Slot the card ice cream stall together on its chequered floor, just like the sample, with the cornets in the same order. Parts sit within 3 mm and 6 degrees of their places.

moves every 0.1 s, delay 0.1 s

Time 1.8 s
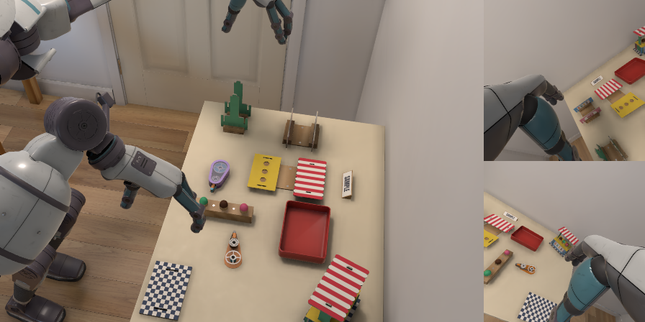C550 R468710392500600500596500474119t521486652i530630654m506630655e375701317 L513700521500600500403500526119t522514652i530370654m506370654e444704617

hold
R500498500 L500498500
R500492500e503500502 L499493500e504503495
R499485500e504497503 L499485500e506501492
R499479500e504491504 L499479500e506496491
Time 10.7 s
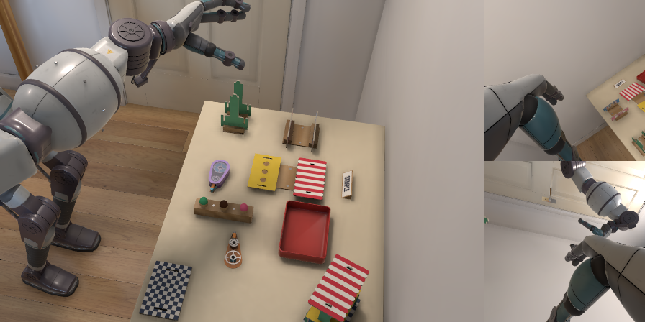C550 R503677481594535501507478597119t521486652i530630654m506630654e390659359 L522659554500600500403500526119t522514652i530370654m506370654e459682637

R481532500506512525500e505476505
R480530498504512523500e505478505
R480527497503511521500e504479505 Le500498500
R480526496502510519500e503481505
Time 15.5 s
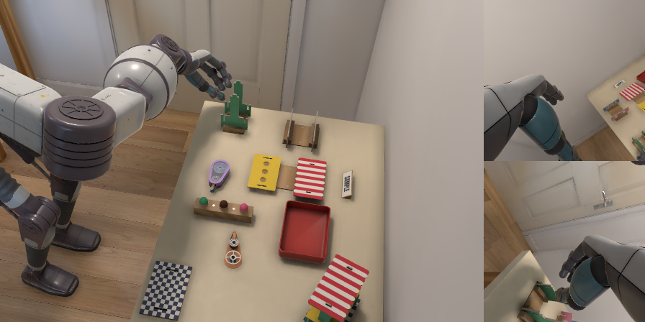C550 R494752525563577488517501598021t521537653i530578654m506579654e436668400 L522659554500600500403500526119t522514652i530370654m506370654e459682637

R521524497t501504500i500498500m500499500
R518522497t500501500i500499500
R513515498i500501500m500501500
Rt500503499i500498499m500499500
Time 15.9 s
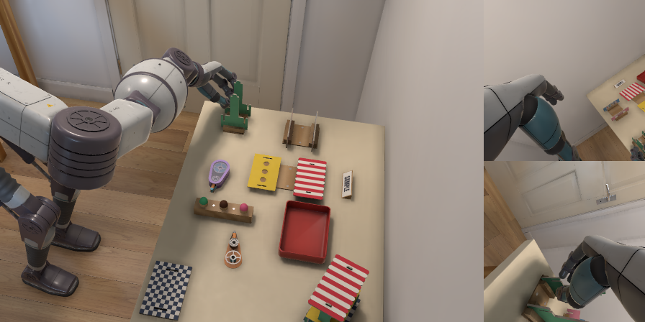C550 R501761523564576488518500598018t521539653i529577654m506578654e436675401 L523659554500600500403500526119t522514652i530370654m506370654e458682637

R502502499t500500501i500499500
Rt500499500i500501500m500501500
Rt500503499i500499500m500499500
Rt500503500i500499500m500497500
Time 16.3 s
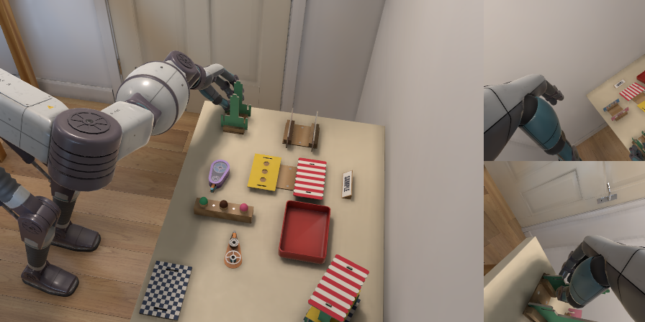C550 R502762523564576488518500598018t521539653i529578654m506579654e436677401 L522659554500600500403500526119t522514652i530370654m506370654e458682637

Rt500503500i500497500m500496500
Rt500502501i500497501m500496501
Rt500503500i500497500m500496500
Rt500504500i500496500m500495500
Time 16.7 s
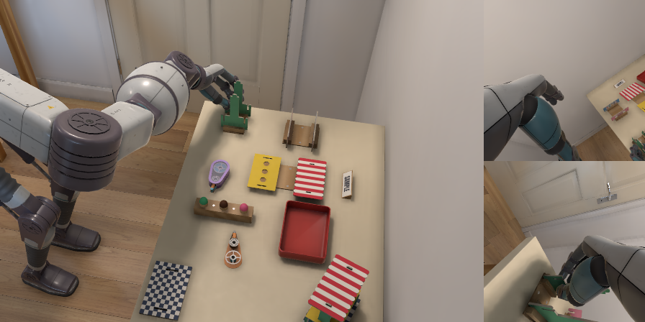C550 R502762523564576488518500598011t522543653i529574655m506574655e436677401 L522659554500600500403500526119t522514652i530370654m506370654e459682637

Rt500504500i500495500m500495500
Rt500504500m500495500
Rt500504500i500495500m500495500
Rt500499500i500495500m500499500
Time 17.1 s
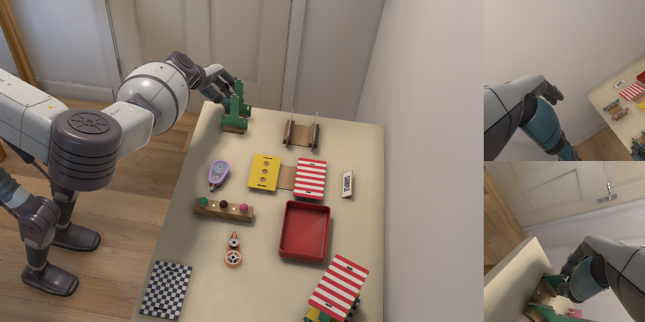C550 R502762523564576488518500598002t522547653i529569655m506569655e436677401 L522659554500600500403500526119t522514652i530370654m506370654e458682637

Rt500503499i500498499m500499499
Rt500507497i500498498m500499498
Ri500499499
Rt500507498i500497499m500497499
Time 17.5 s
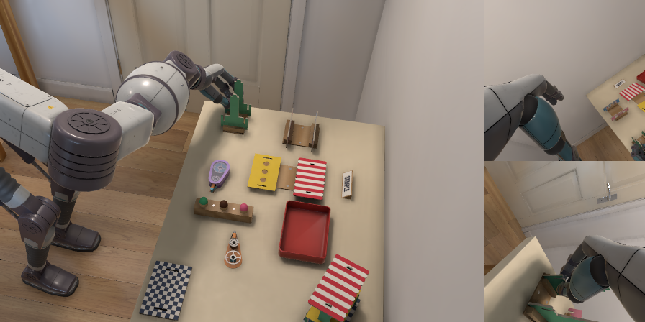C550 R502762523564576488518500598000t522548653i530568654m506568654e436677401 L522659554500600500403500526119t522514652i530370654m506370654e458682637

hold
hold
hold
R500498500
R500495500
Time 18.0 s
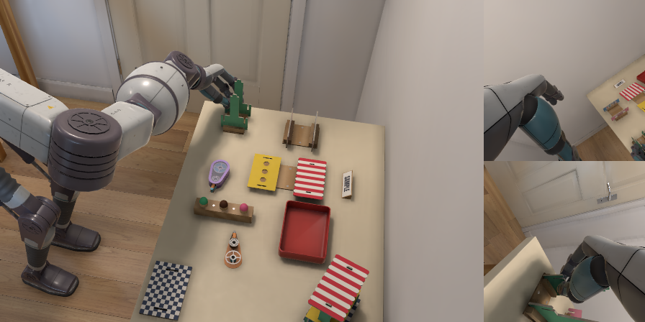C550 R502762523564576488518500598000t521548653i530567654m506568655e436677401 L522659554500600500403500526119t522514652i530370654m506370654e458682637

R500489500
R500483500e502481502
R500474500e501472499
R500466500e500468499
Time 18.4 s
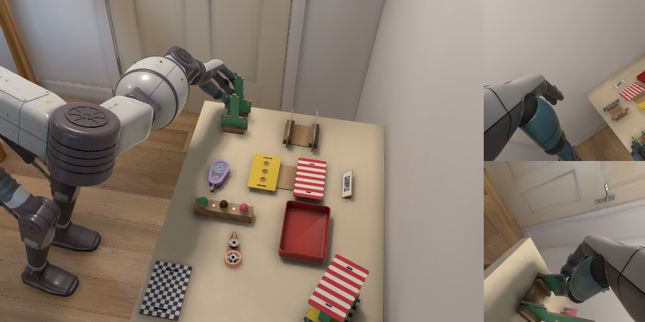C550 R502756523564576489518500598000t521548653i530568654m506568655e436673401 L522659554500600500403500526119t522514652i530370654m506370654e458682637

R499456500
R500448499
R499444497499500501500
R498446492e490445497
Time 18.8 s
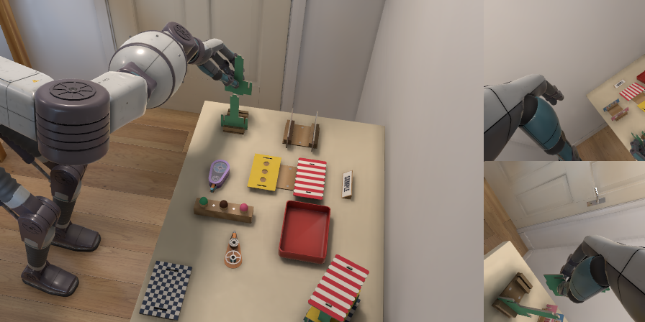C550 R502740523564576489518499598000t521548653i530568654m506568655e436658400 L523659554500600500403500526119t522514652i530370654m506370654e458681637

R494455478497500501500
R490467463496500502500
R488480451496500502500
R486490445495500503500e464471469
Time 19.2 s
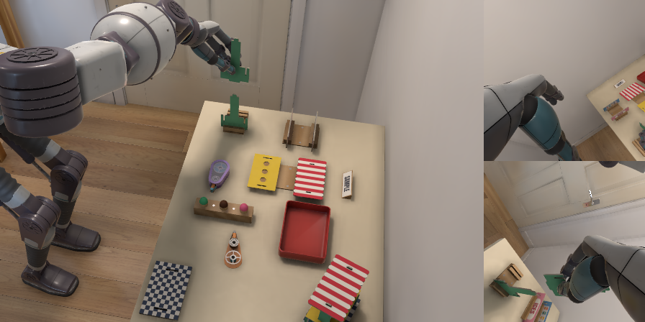C550 R499720512563576486518504598000t521548653i530568654m506568655e428638395 L522659555500600500403500526119t522514652i530370654m506370654e459682637

R486497443495500503500e463474471
R487499444494500503500e463476473
R486504445494500503500e464482475
R486506445494501503500e464487475
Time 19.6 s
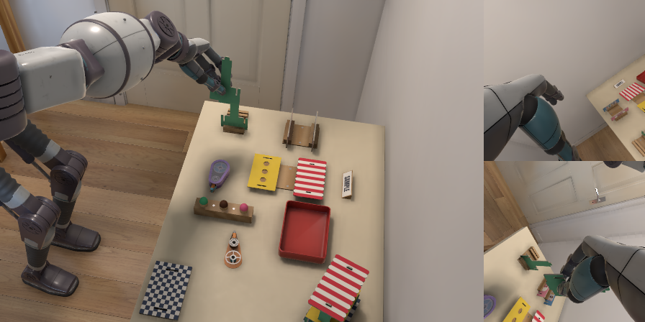C550 R493719489561577481517511598000t522548653i530568654m506568655e413628382 L522659554500600500403500526119t522514652i530370654m506370654e458682637

R486510445495501503500e463501470
R486510444495500503500e462515467
R486511444494500503500e461524465
R486511445494500502500e460528467
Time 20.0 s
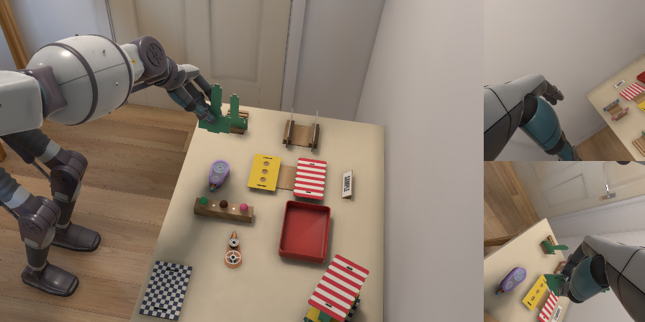C550 R487722467558578476516518597000t522548653i530568654m506568655e397628370 L522659554500600500403500526119t522514652i530370654m506370654e458682637

R486511446495501502500e459524471
R485511446495501503500e457525473
R485510446494500503500e458522477
R485511445494500503500e460516482
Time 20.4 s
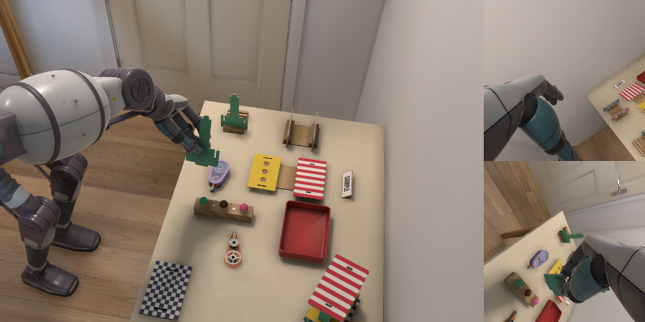C550 R480726445556577470516525595000t522548653i530568654m506568655e380639357 L522659554500600500403500526119t522514652i530370654m506370654e458682637

R487510445495500502500e458517483
R486511446495501502500e458524484
R486511446495501503500e460521487
R486509446494500503500e462514490
